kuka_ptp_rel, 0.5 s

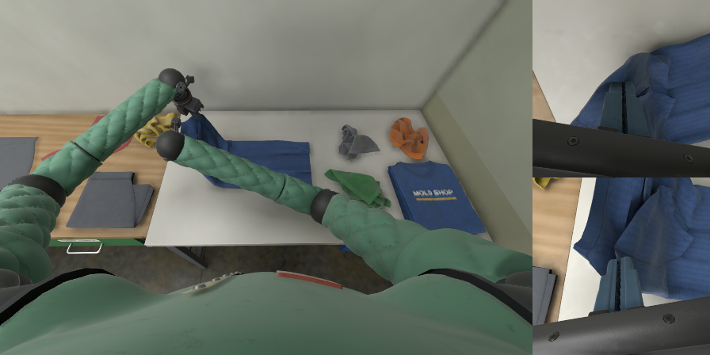R joints 36 -2 -68 99 6 -91 52, 638 311 1028, 53 19 -83, 34 -94 0, 2. L joints 41 43 -47 94 54 -82 8, 843 303 1015, 23 -12 -97, -47 -88 0, 2. Torso joints 930. Base. Head 0 58. Camera 133 7 1674, 52 0 -85, 0 -100 0

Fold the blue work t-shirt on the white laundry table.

R: PTP_REL {A1 0.76, A2 3.91, A3 3.76, A4 7.90, A5 3.27, A6 -6.46, A7 -0.79}
R: GRIP(0.0)
L: PTP_REL {A1 3.09, A2 -3.47, A3 -0.69, A4 2.58, A5 -0.93, A6 -5.08, A7 4.62}
L: GRIP(0.0)
